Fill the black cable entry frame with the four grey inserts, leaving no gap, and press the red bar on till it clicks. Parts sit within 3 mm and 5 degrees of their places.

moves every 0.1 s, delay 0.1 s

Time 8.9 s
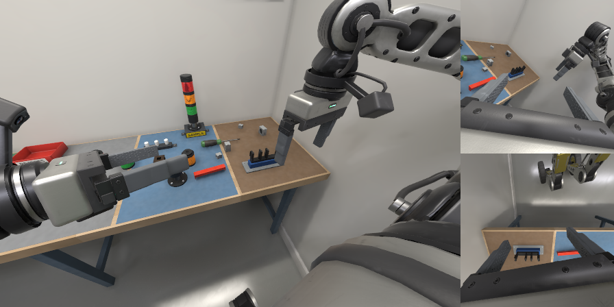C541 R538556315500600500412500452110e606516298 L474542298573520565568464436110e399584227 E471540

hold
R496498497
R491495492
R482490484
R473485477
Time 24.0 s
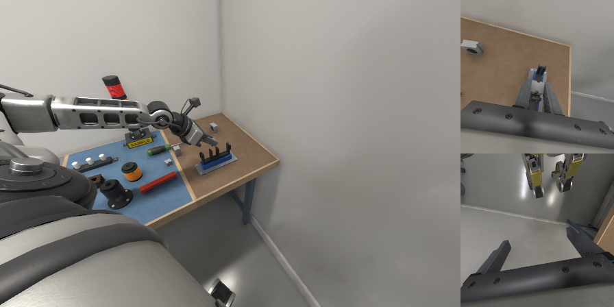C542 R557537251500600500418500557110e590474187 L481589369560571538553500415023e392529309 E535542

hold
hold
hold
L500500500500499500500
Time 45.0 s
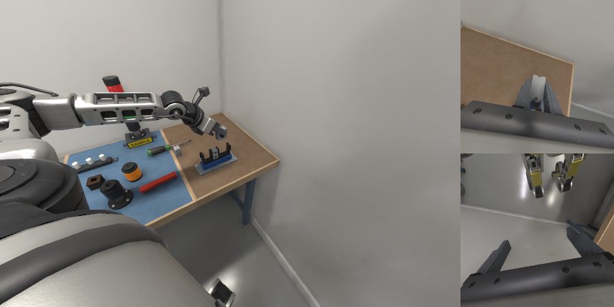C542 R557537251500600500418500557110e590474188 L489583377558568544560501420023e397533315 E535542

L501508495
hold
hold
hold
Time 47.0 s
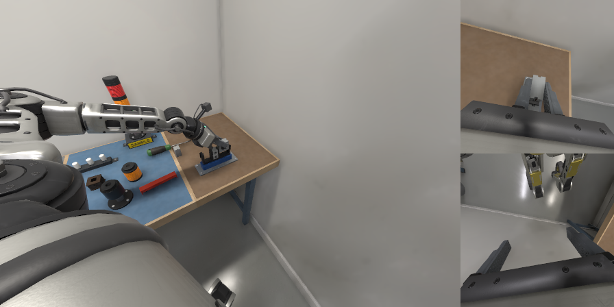C542 R557538251500600500418500557110e590474187 L490594374562568539553500415023e398534316 E535542

L500505500
L500505500
L500505500
L500505500
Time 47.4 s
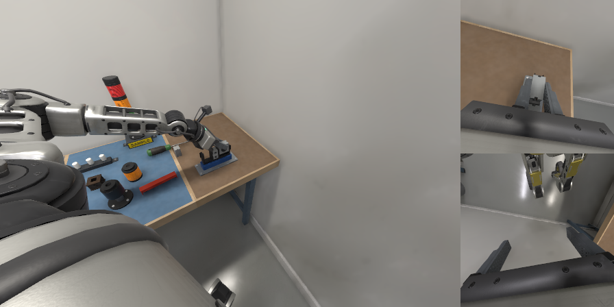C542 R557538251500600500418500557110e590474187 L490596374562568539553500415023e398535317 E535542

L500505500
L500505500
L500505500
L500506500
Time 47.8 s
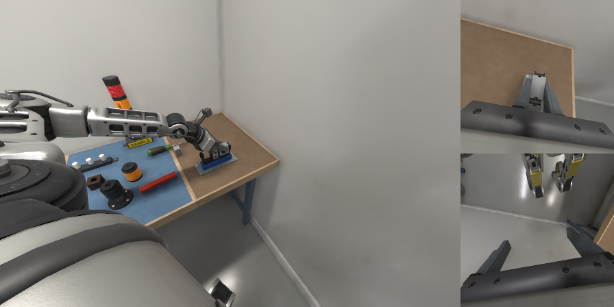C542 R557538251500600500418500557110e590474187 L490598374562568539553500415023e398535317 E535542

L500505500
hold
hold
L500500501500500500500
hold
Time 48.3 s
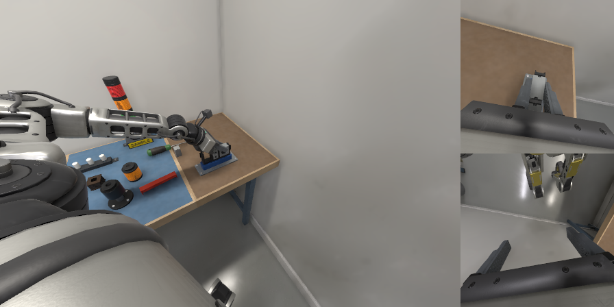C542 R557538251500600500418500557110e590474188 L490599374562568539553500415023e399536317 E535542

hold
hold
L500500500500500500519
L500501500
L500502500
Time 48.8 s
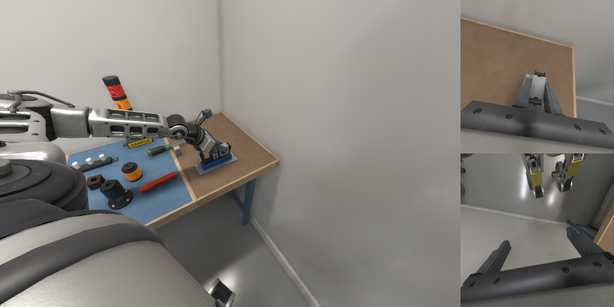C542 R557537251500600500418500557110e590474188 L490599374562568539553500415038e399536317 E535542

L500502500
hold
hold
L500499500
L500495500
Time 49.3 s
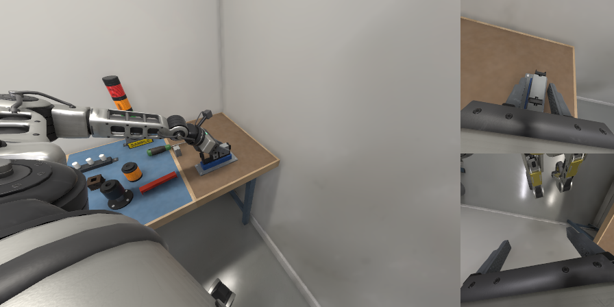C542 R557537251500600500418500557110e590474187 L490600374562568539553500415042e399536317 E535542

L500489500500499500500
L496483501500496500500
L490479502500490500500
L481480504500483501500
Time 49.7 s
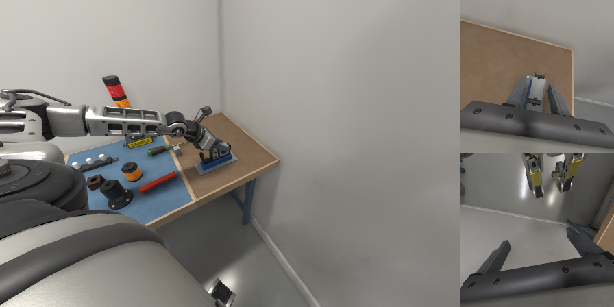C542 R557538251500600500418500557110e590474187 L490595374561568540555500417042e398535316 E535542

L473484505500476501510
L468489506499471500500
L465494506499469500500
L463498505499469500500
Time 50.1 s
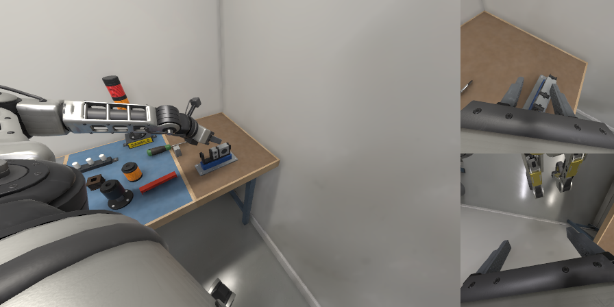C542 R557538251500600500418500557110e590474188 L479588376544569558579500439052e393531311 E535542

L463501504499469500500
L462503504499468500500
L463505503499468500500
L464508502499469500500
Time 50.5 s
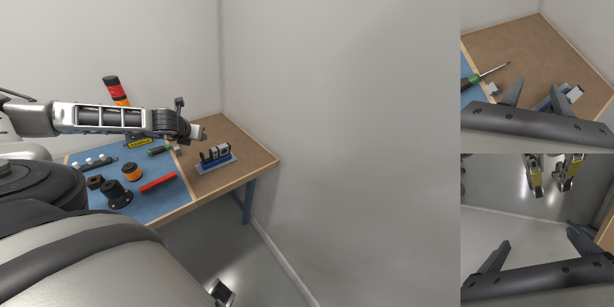C542 R557538251500600500418500557110e590474188 L463588378513570571598500482052e392531310 E535542

L464510501499469500500
L466513501499470501500
L470515500499471501500
L478515499500477500500
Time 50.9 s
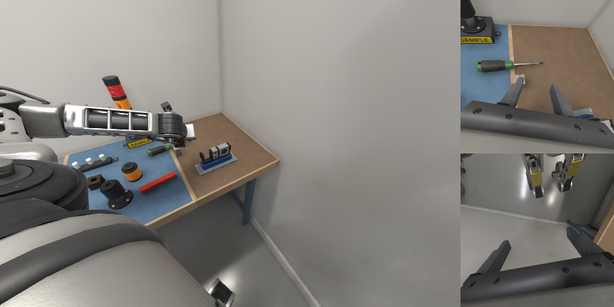C542 R557537251500600500418500557110e590474187 L447592378481570568596500527052e395533313 E535542

L485511499500484500500
L492506499500491500500
L498503500
hold
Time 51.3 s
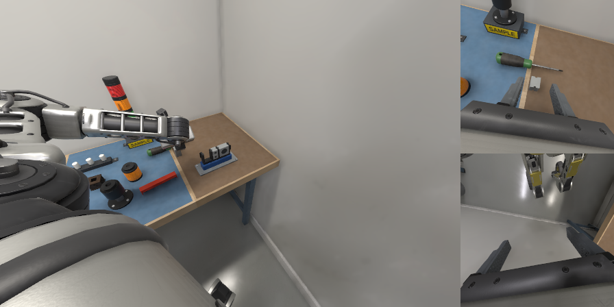C542 R557537251500600500418500557110e590474187 L440597378464571561586500551052e398535316 E535542

L500500500
hold
L499502502
L497505505499500500492
L495510507
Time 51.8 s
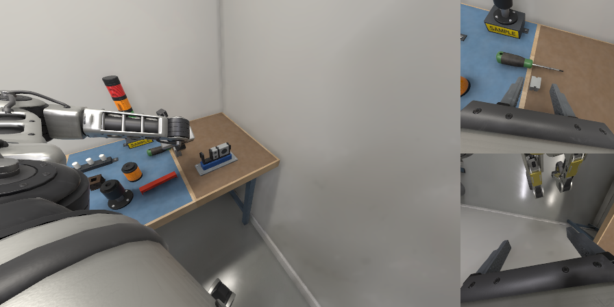C542 R557537251500600500418500557110e590474187 L440598378464570561586500551052e398535316 E535542

L494515509500500500496
L494518509
L496518507
L498514504
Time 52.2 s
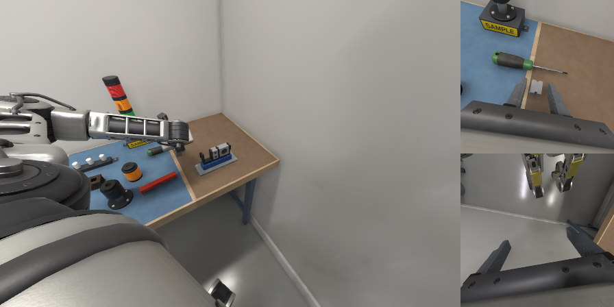C542 R557538251500600500418500557110e590474187 L437604382463571560586501552040e399537317 E535542

L499510502
L499506501
hold
L500500500
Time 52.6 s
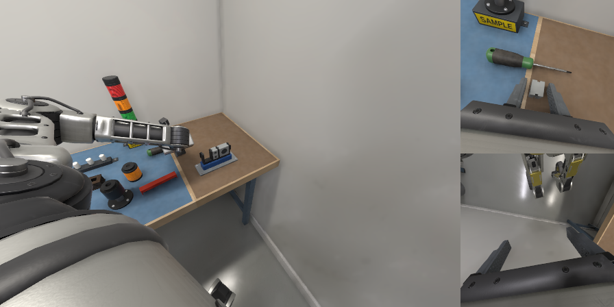C542 R557538251500600500418500557110e590474187 L437608383463571560586500552040e400538318 E535542

L500499500500499500478
hold
L500500500500500500500
hold
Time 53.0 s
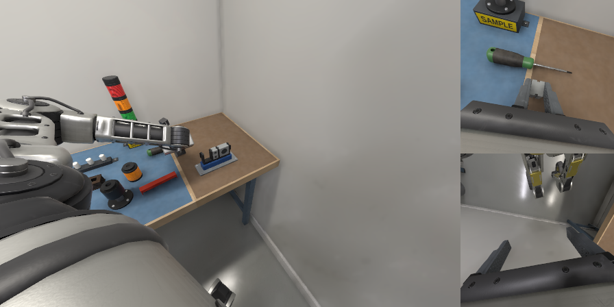C542 R557538251500600500418500557110e590474187 L436608383463571560585500552023e400538318 E535542

L500500500
L500500500500500500493
hold
L500500500500500500504
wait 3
L500496500500501500500
L501491500500502500500
L503485500500506500500
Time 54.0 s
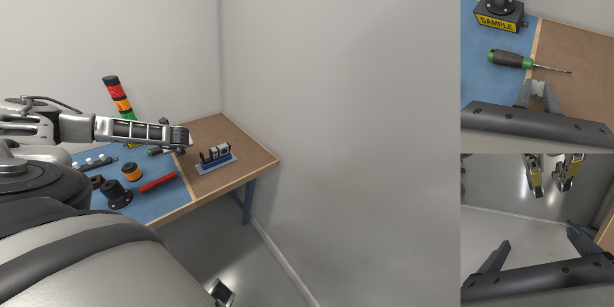C542 R557538251500600500418500557110e590474187 L436607383464571560586501551023e400538318 E535542

L504481500500510500500
L506479499500514500500
L508480499500517500500
L509481498500518500500
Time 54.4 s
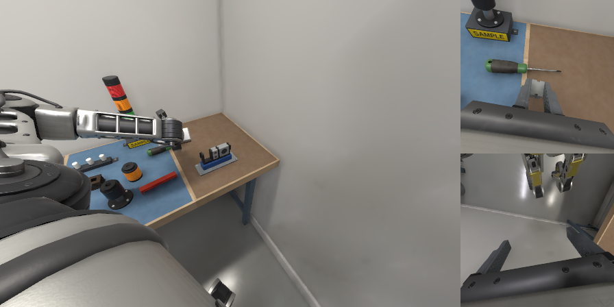C542 R557538251500600500418500557110e590474187 L439599383474571566593501536023e396534314 E535542

L510481497500519499500
L512481496500519499500
L513483496500519500500e490492485
L515484495500519500500e491496485
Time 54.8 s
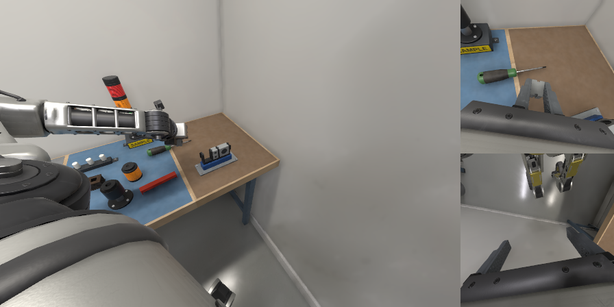C542 R557537251500600500418500557110e590474188 L444591381494571570600500508023e390528307 E535542

L515485494500519500500
L516486492500518500500
L517488492500518500500
L519490491500519500500
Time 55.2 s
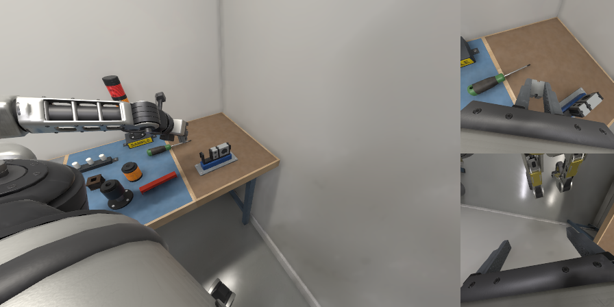C542 R557537251500600500418500557110e590474187 L450584378514571569598500481023e387526300 E535542

L519491491500519500500
L519492490499519500500
L520494489499519500500
L521496489500519500500
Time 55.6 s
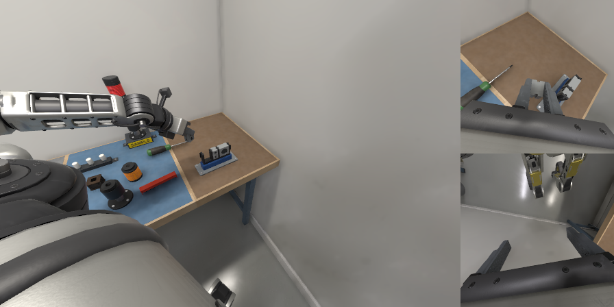C542 R557537251500600500418500557110e590474187 L459581374532571562589500454023e386524298 E535542

L521497489500519499500
L520500488500519499500
L520502488500519500500
L520504489500518500500
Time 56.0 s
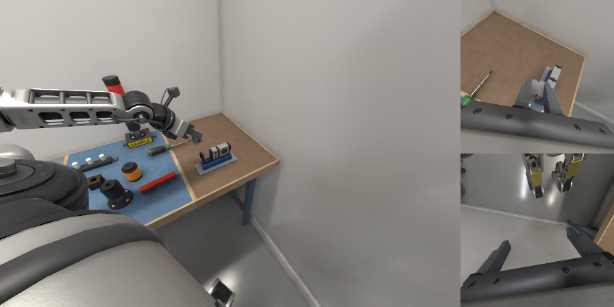C542 R557537251500600500418500557110e590474187 L468580369549571551572499431023e386523298 E535542

L518507489500517500500
L513509492500514500500
L508511494500510500500
L504509497
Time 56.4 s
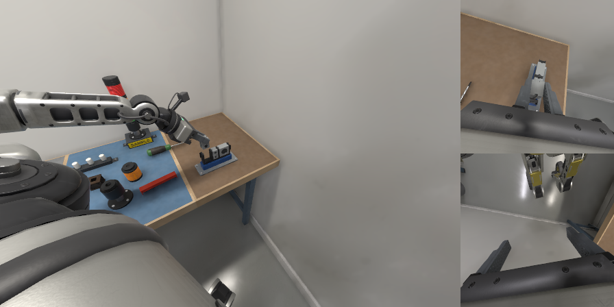C542 R557537251500600500418500557110e590474187 L475583365559571538555499416023e387524301 E535542

L501507498
L500504499
L500501500500501500500
hold
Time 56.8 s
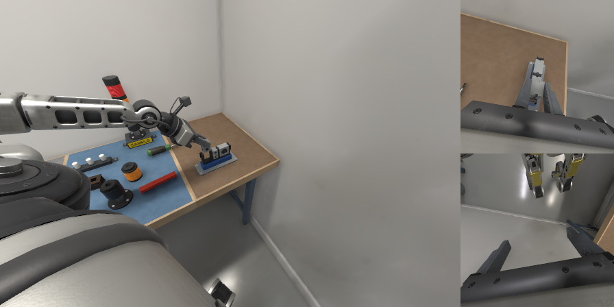C542 R557537251500600500418500557110e590474187 L475586365560571537553499415023e388525302 E535542

hold
hold
L500500499501500500500
L500501498
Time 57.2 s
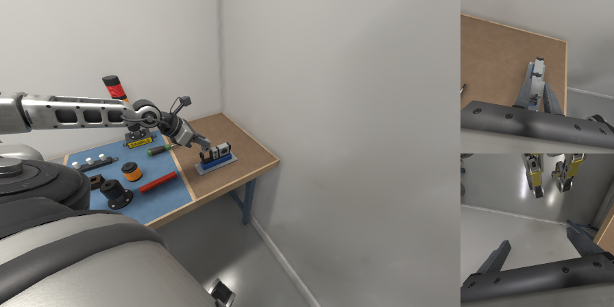C542 R557537251500600500418500557110e590474187 L475586365561571536552499415023e388525302 E535542

L500503498
L500505499
L500506500
L500506500
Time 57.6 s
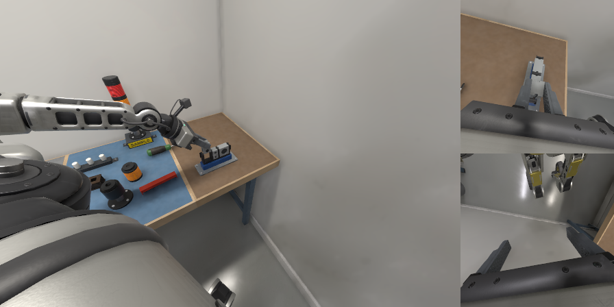C542 R557537251500600500418500557110e590474187 L475587364561571537552500415023e388525302 E535542

L500506500
L500505500
L500505500
L500506500
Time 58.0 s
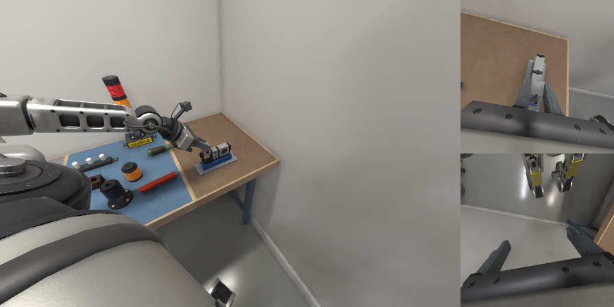C542 R557537251500600500418500557110e590474187 L475589364561571537552500415023e388525303 E535542

L500506500
L500505500
L500505500
L500506500
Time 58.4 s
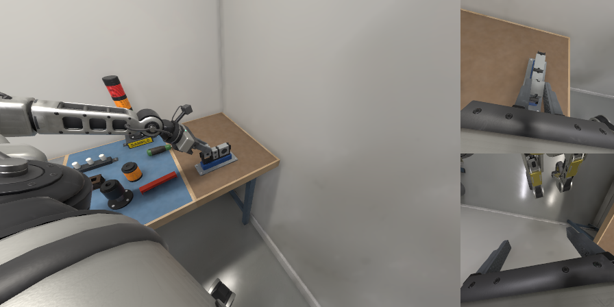C542 R557537251500600500418500557110e590474187 L475592364561571537552500415023e389526304 E535542

L500506500
L500505500
L500505500
L500505500
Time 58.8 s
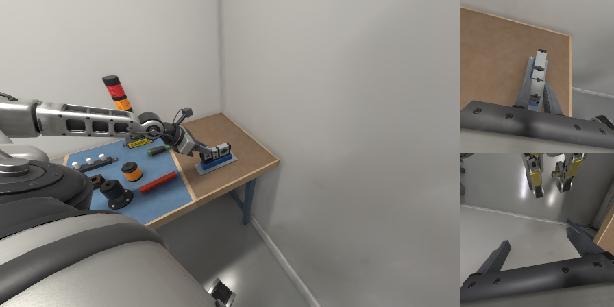C542 R557537251500600500418500557110e590474187 L475594364561571537552500415023e389526304 E535542

L500505500
L500505500
L500506500
L500506500
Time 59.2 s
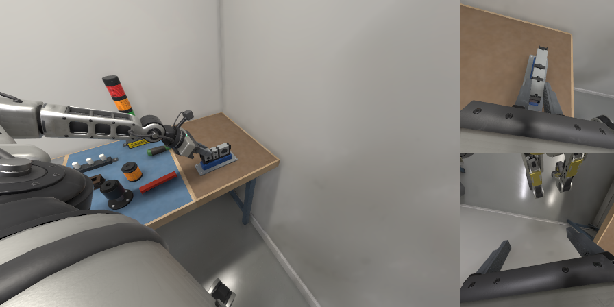C542 R557537251500600500418500557110e590474187 L475597364560571537552500414023e389527305 E535542

L500506500
L500505500
hold
hold
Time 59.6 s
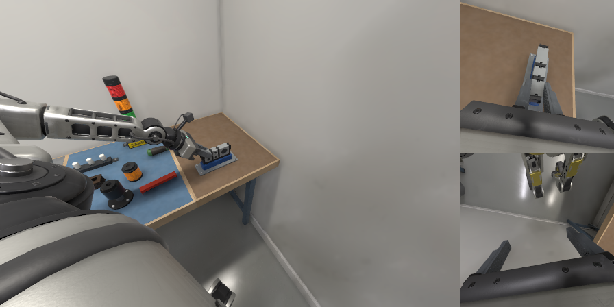C542 R557537251500600500418500557110e590474188 L475598365561570537552500415023e390528306 E535542

hold
L500500501500500500500
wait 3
L500501500500500500519
L500502499
L500502499
